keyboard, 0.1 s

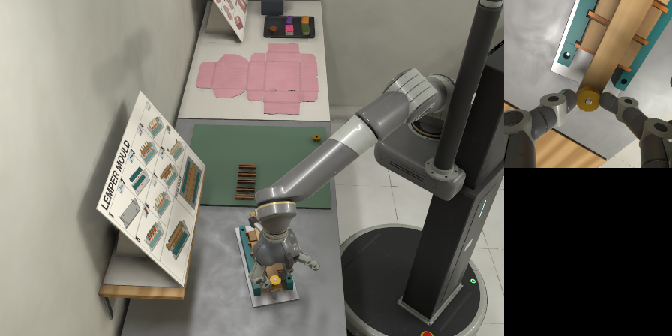R 39 1170 847, 0 100 0, 84 -1 54, 24, tips 0 -25 176, 30 101 173, 0 23 178, -30 110 169. Base. Camera 1269, -1 68 74, 100 2 0

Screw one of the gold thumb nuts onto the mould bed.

> x15 index 0 -2 1 ring 0 -3 1
